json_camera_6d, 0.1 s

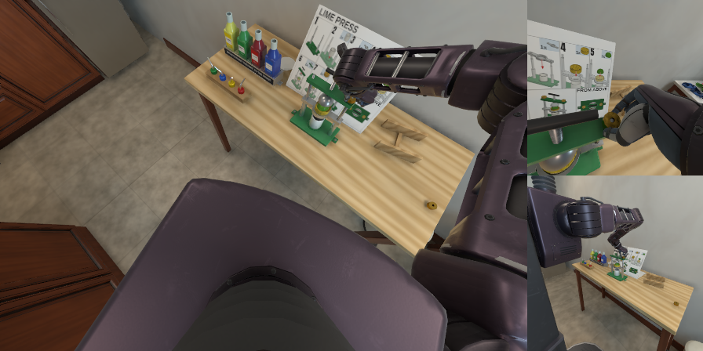R 283 -247 559, -2 2 100, 100 -8 2, 14, tips 11 22 104, 13 58 105, 5 38 52, -8 35 47, -18 35 43. Base. Camera 682, 0 -31 -95
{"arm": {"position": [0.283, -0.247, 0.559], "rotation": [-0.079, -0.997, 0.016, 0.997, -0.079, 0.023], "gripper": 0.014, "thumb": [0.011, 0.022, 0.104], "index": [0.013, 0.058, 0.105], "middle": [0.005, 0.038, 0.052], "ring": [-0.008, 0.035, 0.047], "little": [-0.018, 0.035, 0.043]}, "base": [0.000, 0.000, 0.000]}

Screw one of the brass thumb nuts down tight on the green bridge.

{"arm": {"position": [0.284, -0.246, 0.558], "rotation": [-0.119, -0.993, 0.015, 0.992, -0.118, 0.037], "gripper": 0.017, "thumb": [0.011, 0.019, 0.103], "index": [0.014, 0.062, 0.105], "middle": [0.005, 0.038, 0.053], "ring": [-0.008, 0.035, 0.047], "little": [-0.018, 0.035, 0.043]}, "base": [0.000, 0.000, 0.000]}
